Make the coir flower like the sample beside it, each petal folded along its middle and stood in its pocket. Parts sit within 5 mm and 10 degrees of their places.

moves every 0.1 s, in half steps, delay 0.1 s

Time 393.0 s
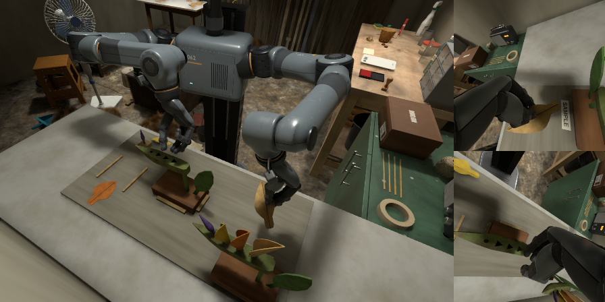C546 R467615362469567433570564532015t517531623i525563625m506563624r487540567e394576433 L535624328473596491404472492000t517460623i524448624m506448623r486458556e580573398

R520498508454526521500t500502500i500499500m500499500 L468440512506558500500
R522500510452528513500t501506498i500496499m500497499r500500497 L462444512506558498500
R521502508449528504500t500500501i500500501m500500501r500499500 L456452512504556494500
R521506506448524494500i500501501m500501501r500500501 L449454512504556494500e480476498
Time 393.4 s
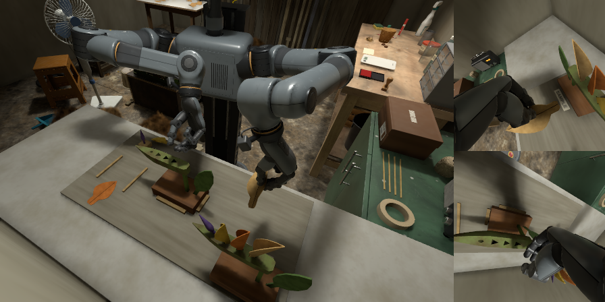C546 R471613364447536423563578493009t518535622i525560624m506561624r487541565e399572431 L528611332473596507410473533000t517460623i524448624m506448623r486458556e581568400

R518510503448518483500 L445458511504558492500
R513510500448514475500 L437460512503558491500
R510510499451510472500 L429462515503558489500
R510508497455506472500 L421462517503556489500
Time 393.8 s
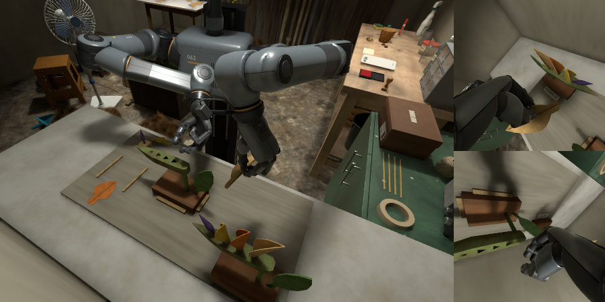C546 R474615364440514422569558457013t517532624i525562625m506562625r487541567e402577427 L516602335486597519430477568000t517460623i524448624m506448623r486458556e575563398

R510508497462504474500 L414462519500554485500
R508506498470504478500 L406464522499554484500
R504504499475502483500 L401466526498550482500
R504502499481500487500 L397468527497544478500
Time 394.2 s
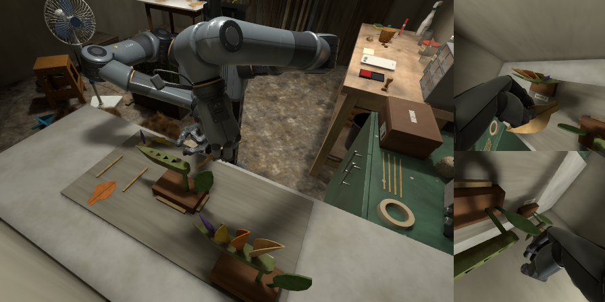C546 R476616364438505421576532443013t517532624i525562625m506562625r487541567e402586426 L497594340507597521462483591000t517460623i524448624m506448623r486458556e564559395

R502502499491500492500 L397474531496538476500
L396480536496534474500
L400490541496532468500e393466520
L403500546494532462500e385460535
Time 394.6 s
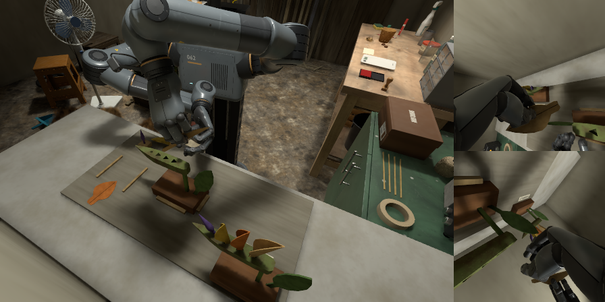C546 R477616364439503421577524441013t517532624i525562625m506562625r487541567e402589426 L475588346531594514486490599000t517460623i524448624m506448623r486458556e544554394

R498500501 L417514550495530458500e395470540
L436532554498530454500e408482540
L460550553501530451500e426488539
L482564548502530453500e443494531
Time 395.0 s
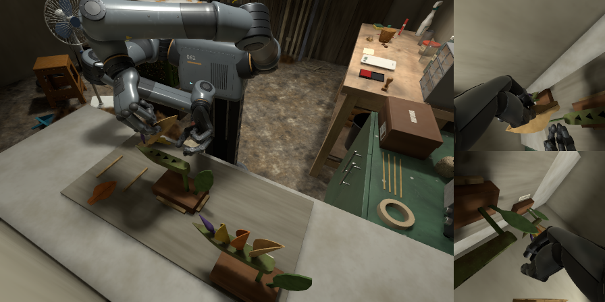C546 R476616364439503421577525441013t517532624i525562625m506562625r487541567e402589426 L460593357563578500507494600000t517460623i524448624m506448623r486458556e520548402

L498572539502524461500t504481492r500499500e462502519
L507572527502518472500e471504514
R502500499 L521556506501508485500e495500504
L534536487501502496500
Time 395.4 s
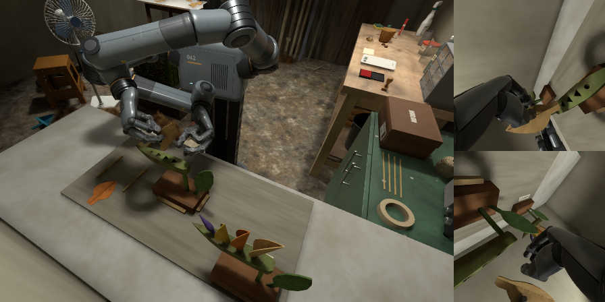C546 R476616364439503421577525441013t517532624i525562625m506562625r487541567e402589426 L460608364581558489521489597000t517460623i524448624m506448623r486457556e511548407

L534522483
R502500499 L527514487
L515506493
Rt500498500
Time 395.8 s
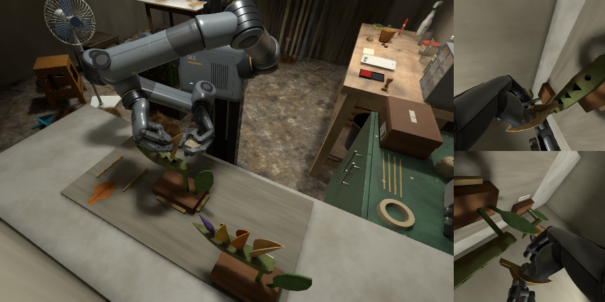C546 R477616364439503421577525441012t517533624i525562625m506562625r487541567e402589426 L467612361581558490521488597000t517460623i524448624m506448623r486457556e514547405

hold
hold
Rt499498500
hold
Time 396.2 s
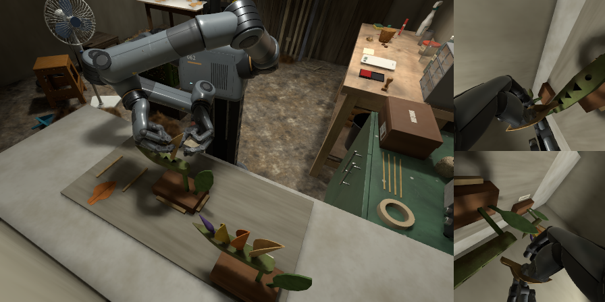C546 R477616364439503421577525441013t517532624i525562625m506562625r487541567e402588426 L467612361581558489521488597000t517460623i524448624m506448623r486457556e515547405

hold
L500502500499502496500
L503506497496506493500
L503510497496506495500
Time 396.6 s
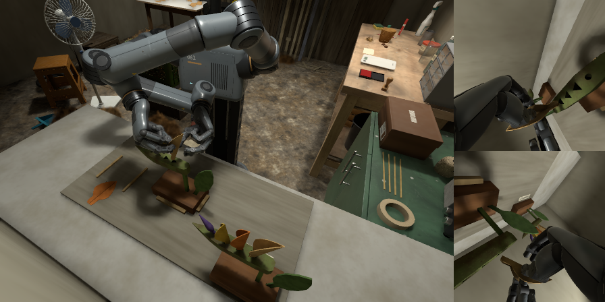C546 R477616364439503421577525441014t516531624i525562625m506562625r487541567e402588426 L467612361582556488522489597000t517460623i524448624m506448623r486457556e514547405

L500510500499504496500
L499510503
L497510503
L498510501
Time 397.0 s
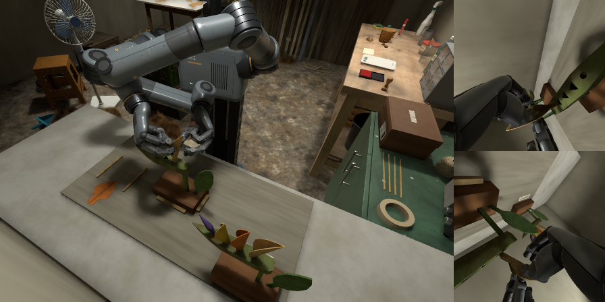C546 R477616364439503421577525441014t516531624i525562625m506562625r487541567e402588426 L467614360583554485524489596000t517460623i524448624m506448623r486457556e513548405

L498510501
Rt500501500 L498510501
L499510503
L499510503
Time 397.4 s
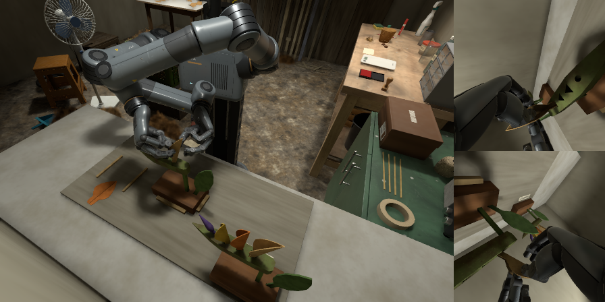C546 R477616364439503421577525441014t517531624i525562625m506562625r487541567e402588426 L467617361583554485524489596000t517460623i524448624m506448623r486457556e512549405

L497510503
L496510501
L498510501
hold
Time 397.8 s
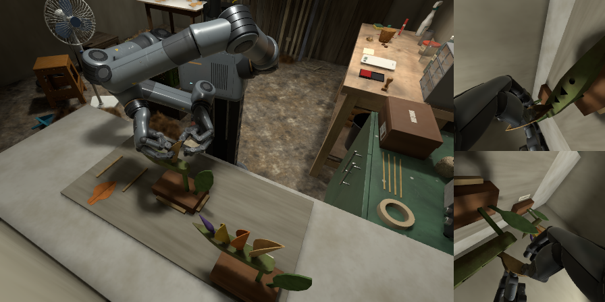C546 R477616364439503421577525441013t517532624i525562625m506562625r487541567e402588426 L466619361583554485524489596000t517460623i524448624m506448623r486457556e511550405

L501502502
hold
hold
L498502501t504483493i499509496m500506497
R501500502 Lt502493498i500504499m500502499
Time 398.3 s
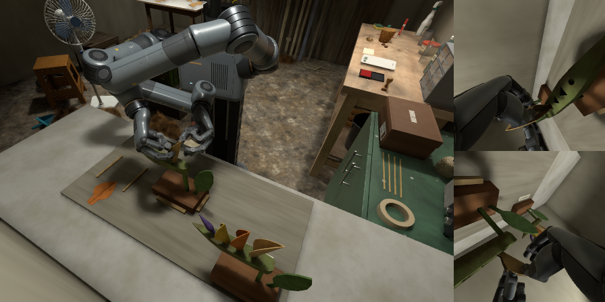C546 R477616364439503421577525441013t517532624i525562625m506562625r487541567e402588426 L466619361583554485524490596000t517460623i524448624m506448623r486457556e511551405

R502500506 Lt500501500i500499500m500499500
R502498508 Lt500501500i500499500m500499500
R503498510 L498502501t500501500i500498500m500498500
R503500510 L494500500t500501500i500498500m500498500
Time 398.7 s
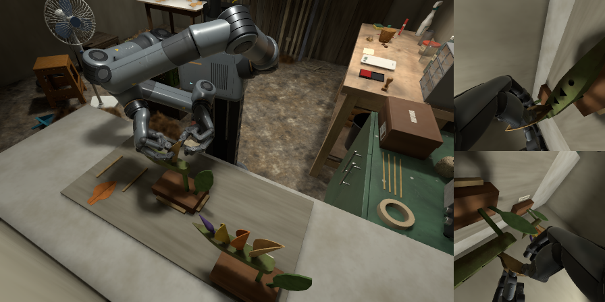C546 R477616365439503421577525441013t517532624i525562625m506562625r487541567e402589426 L466619361583554485524489596000t517463623i524446625m506447623r486457556e511551405

R503500510 L487496500t500504500i500495500m500496500
R502500508 L482494502t500505500i501494500m500495501r500501505
L475492502m500495501
L473492500m500496501r500501505
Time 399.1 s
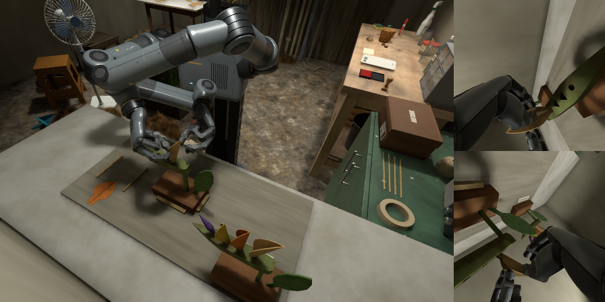C546 R478616367439503421577525441013t517532624i525562625m506562625r487541567e403589425 L463619361583554485524489596007t516466623i525441625m506443623r486457557e509552405

L479494500r500501505
L485496500i500499500r500501504
Lr500501504
L498498501
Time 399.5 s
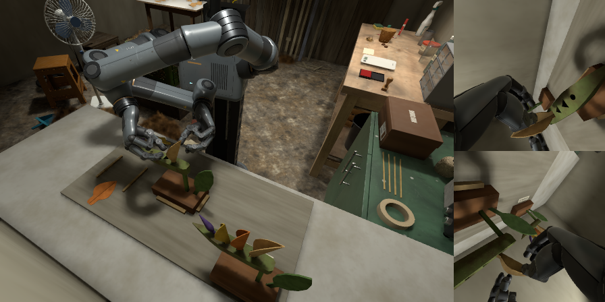C546 R478616367439503421577525441013t517532624i525562625m506562625r487541567e403589425 L458617361583554486524489596012t516468623i525439625m506439624r487459564e505553407

hold
hold
R500492506506498492500t500498500i500503500m500502500e487492506 L504480494499500503500
R497486511513492481500t500497500m500503500e473492519 L511456488499500504500
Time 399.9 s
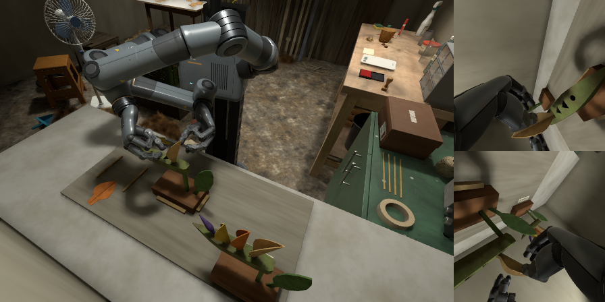C546 R478616367439503421577525441013t517532624i525562625m506562625r487541567e403589425 L458617361583554485524489596013t516468623i525438625m506439624r487460567e505553407

R496484514519486469500e446498534 L516430484501500510500
R495484516521480460500 L519414481500500515500
R491482518515472455500 L520404479501500516500
R488482516506466454500 L522398478502500518500
